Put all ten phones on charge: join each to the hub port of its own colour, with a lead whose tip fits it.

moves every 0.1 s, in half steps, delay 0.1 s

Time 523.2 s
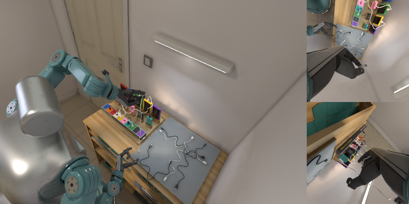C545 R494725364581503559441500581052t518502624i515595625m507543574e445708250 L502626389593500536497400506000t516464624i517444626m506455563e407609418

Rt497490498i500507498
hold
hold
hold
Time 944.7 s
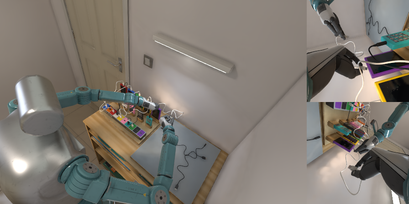C545 R550698417560528575422500563002t516535625i516559626m507545563e523686298 L528708452559550564423511563000t511463623i521444625m507455563e412673431

L499500497
Rt504525489 L500500500499500502500
L500500500t504485495
hold
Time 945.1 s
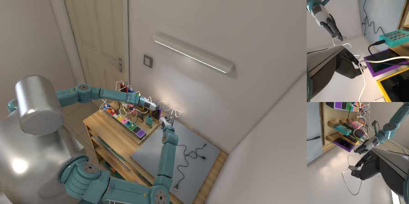C545 R550698417560528575422500563002t516535625i516559626m507545563e523686298 L528708452556550566422505563000t513464624i516443625m507455563e413670430

hold
hold
hold
hold
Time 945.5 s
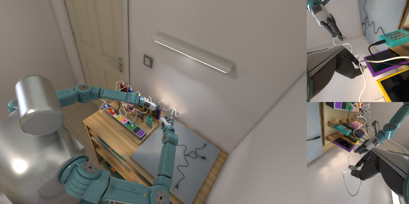C545 R550698417560528575422500563002t517535624i516559626m507545563e523686298 L528708452556550565422505563000t513464624i516443625m507455563e413670431

L500500500496502495500t502485495
L502500501491502492500t502481493i503519492
L501500503488502489500t502480493i503520492
L501500503491502489500i504520491
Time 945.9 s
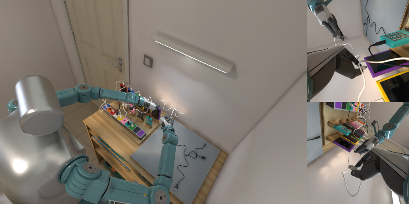C545 R550698417560528575422500563002t517535624i516559626m507545563e523686298 L528708452559551563423509563000t512464624i516443625m507455563e413670431

L499500502493502493500
Rt502525490
L500500500500500500500
hold
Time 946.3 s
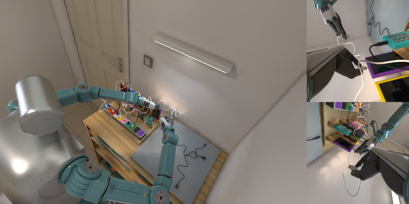C545 R550698417560528575422500563002t517535624i516559626m507545563e523686298 L529708452562551560425517564000t510464624i516445625m507455563e412671432

L500500500
hold
hold
hold
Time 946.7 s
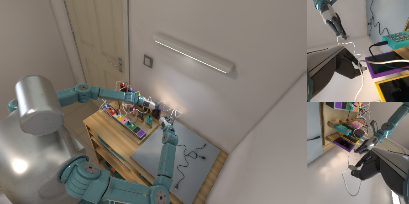C545 R550698417560528575422500563002t517535624i516559626m507545563e523686298 L529708452562551560425517564000t509464624i517445625m507455563e412671432

L500498500504500505500
L500496500509500508500t506483494i503515494
L500496500509500511500t506485495i502513495
L500500500508500510500t505487496i501511496
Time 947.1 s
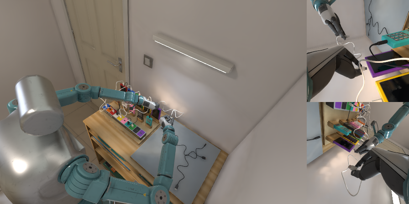C545 R550698417560528575422500563002t517535624i516559626m507545563e523686298 L528707452560551562424512564000t509464624i517445625m507455563e412669432

L500498500505500506500t505489496i500510496
L500500500t504489497
Lt504490497i501510496
Rt501525490 Li500509497
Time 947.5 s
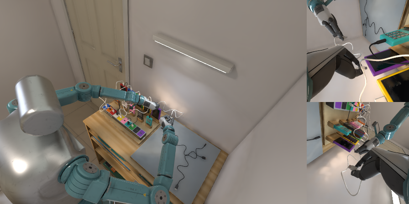C545 R550698417560528575422500563002t517535624i516559626m507545563e523686298 L528707452558551564424506564000t511465624i517444625m507455563e413667431

hold
Lt503490497
Li502509497
Lt502491498
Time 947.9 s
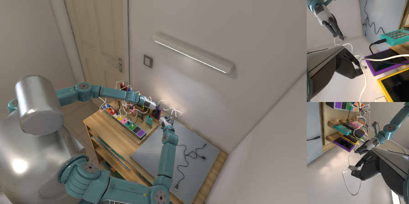C545 R550698417560528575422500563002t516535624i516559626m507545563e523686298 L528707452558551564424506564001t512465624i516443625m507455563e413667431

hold
hold
Lt501491497
L500500500498500499500
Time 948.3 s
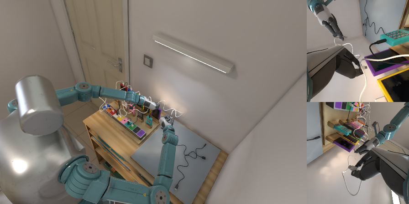C545 R550698417560528575422500563002t516535624i516559626m507545563e523686298 L528707452558551564424506564001t512465624i517443625m507455563e413667431

L500502500495500497500
L500504500493500496500
L501504498491500496500
L501504498491500496500
